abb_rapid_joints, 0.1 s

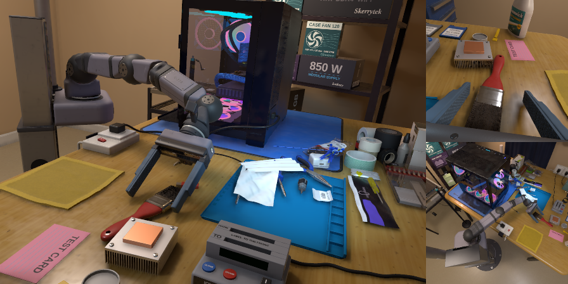R joints 63 76 32 -60 70 -81, 157 -676 21, -65 -54 -54, -64 77 0, 105. Torso joints 624. Camera 10 -1258 366, 40 85 -34, 91 -40 8
MoveAbsJ [62.7,76.0,31.6,-60.5,70.4,-81.4], vmax, fine, tool0;
g_MoveTo 104.6;
Set_torso [624.1];

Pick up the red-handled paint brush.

g_MoveTo 64.6;
